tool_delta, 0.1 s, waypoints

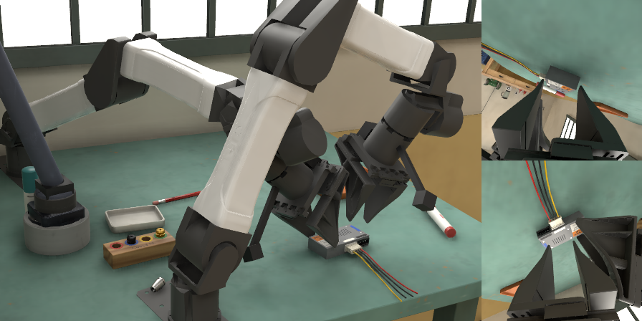R 205 464 967, -42 89 20, -83 -29 -47, 34. L 145 504 964, 69 66 29, -54 21 81, 54. Camera 529, 1 37 93, 100 -4 0

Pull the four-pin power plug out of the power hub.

R502498501500500501500 L501501500499500501500
